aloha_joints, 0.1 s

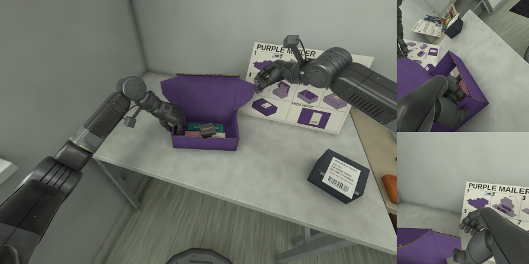R joints 85 48 -74 90 63 -47 74, 650 -178 210, 22 58 -78, 96 -26 8, 42, tips 15 18 124, 21 75 125, 4 75 125, -13 76 121, -28 78 109. L joints 56 27 -39 82 78 -84 -61, 540 118 61, 16 -1 -99, 5 100 0, 4, tips 12 -36 124, 22 -55 124, 4 -55 125, -12 -54 122, -29 -54 110. Torso joints 257. Base. Head 3 44. Camera 110 3 544, 67 4 -75, 5 -100 0
[0.977, 0.479, -0.686, 1.433, 1.362, -1.466, -1.061, 0.04, 0.012, -0.036, 0.124, 0.022, -0.055, 0.124, 0.004, -0.055, 0.125, -0.012, -0.054, 0.122, -0.029, -0.054, 0.110, 1.478, 0.842, -1.295, 1.571, 1.101, -0.818, 1.293, 0.44, 0.015, 0.018, 0.124, 0.021, 0.075, 0.125, 0.004, 0.075, 0.125, -0.013, 0.076, 0.121, -0.028, 0.078, 0.109, 0.257, 0.000, 0.000, 0.000, 0.052, 0.768]

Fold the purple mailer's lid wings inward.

[0.975, 0.481, -0.681, 1.434, 1.368, -1.464, -1.063, 0.00, 0.017, -0.070, 0.108, 0.020, -0.040, 0.117, 0.004, -0.045, 0.120, -0.011, -0.046, 0.118, -0.029, -0.054, 0.110, 1.431, 0.808, -1.301, 1.572, 0.994, -0.786, 1.373, 0.43, 0.015, 0.018, 0.124, 0.022, 0.076, 0.125, 0.004, 0.075, 0.126, -0.013, 0.076, 0.121, -0.028, 0.078, 0.109, 0.257, 0.000, 0.000, 0.000, 0.053, 0.768]
